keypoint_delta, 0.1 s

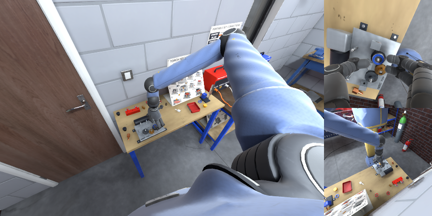R -56 740 535, 0 100 0, 68 0 -74, 38, tips 0 -31 159, 15 30 161, -15 29 160. Base. Camera 813, 0 72 69, 100 0 0

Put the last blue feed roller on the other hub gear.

R515483512503501508499501493t500499500i500501500m500501500 B500500500
